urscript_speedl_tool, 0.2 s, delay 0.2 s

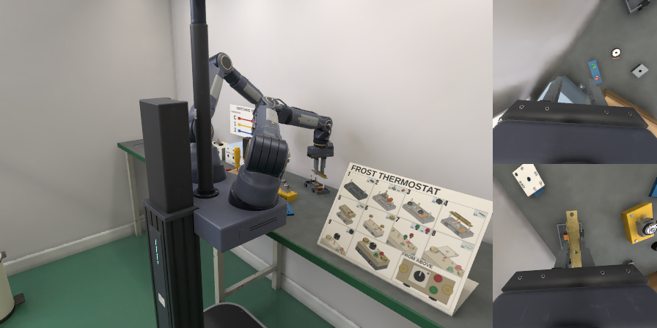R 335 507 1418, 1 100 0, -95 1 -30, 20. L 143 438 1657, 25 94 23, -28 30 -91, 49. Base. Camera 612, 0 31 95, 100 0 0

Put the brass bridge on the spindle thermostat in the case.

speedl(in_tool([-0.016, -0.059, 0.051, 0.00, 0.00, 0.00]), a=5) # right
rq_move(217) # right
speedl(in_tool([-0.079, -0.093, -0.034, -0.01, 0.01, -1.47]), a=5) # left
rq_move(130) # left
set_base([0.000, 0.000, 0.00])
